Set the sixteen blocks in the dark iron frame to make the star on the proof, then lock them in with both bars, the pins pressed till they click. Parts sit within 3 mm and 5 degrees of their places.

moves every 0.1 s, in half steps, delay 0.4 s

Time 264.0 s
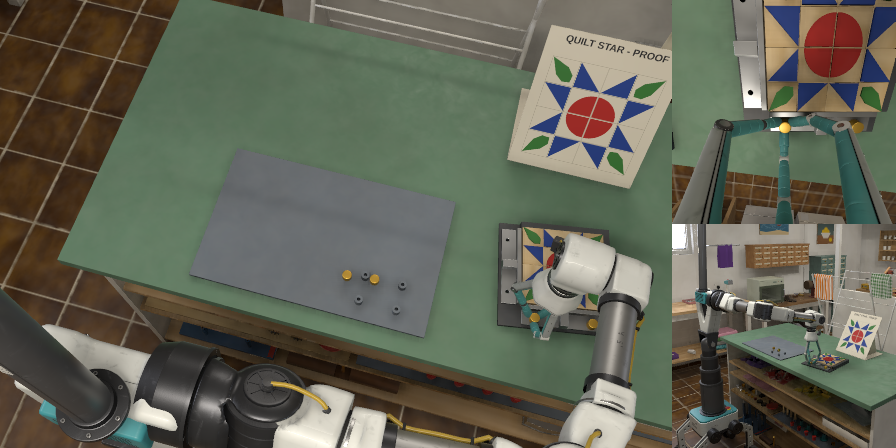C566 R592828349501600500582500442012t500490697i510508698m488507698e567735265

R497460498t500497500i503501500m498502500
R490436500500504500500t500496500i503502500m497502500e500498490
R478420503500510500500t500496500e499498492
R441428513500520500500t500496501i503501501e499502494
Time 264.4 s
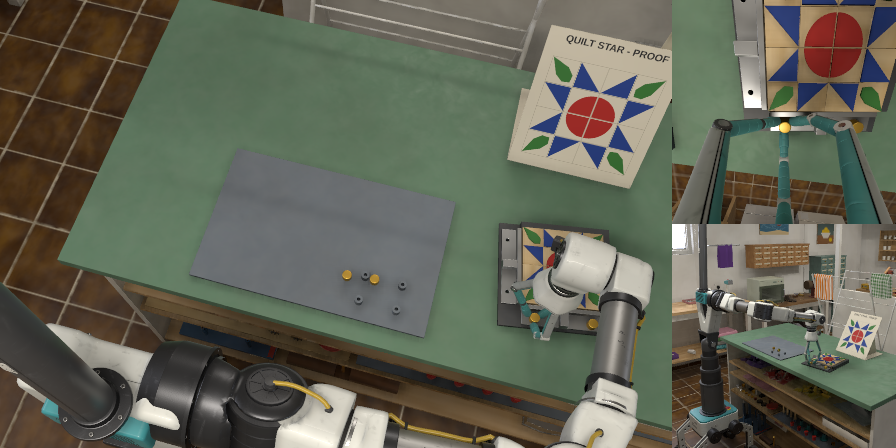C566 R592828349500600500582500442016t500487698i512509698m486508699e567735265

R405446522500532500500t500496501i503500501m499500500
R373470531500538500500t500497501i503500501
R361484534499542502500t500498501m499501501
R355494535499542502500
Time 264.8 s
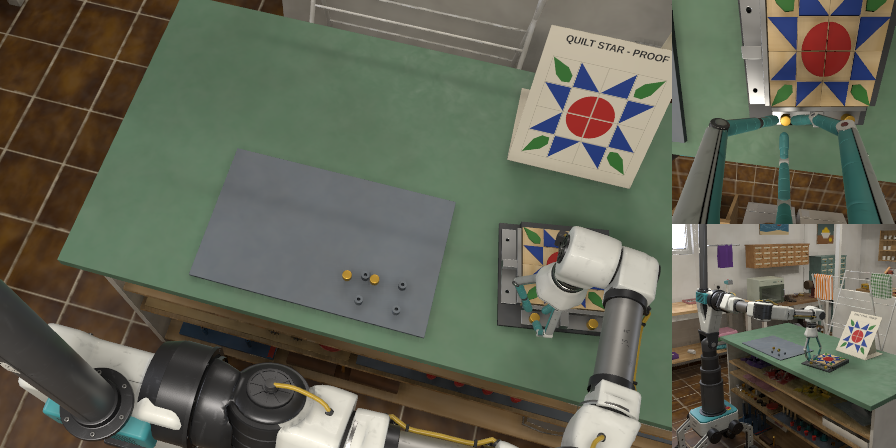C566 R592822349500600500581500442022t500484698i514510698m484510699e567734264

R353496534499544502500
R353498534500544500500
R353498534500544500500
R355498535500544500500
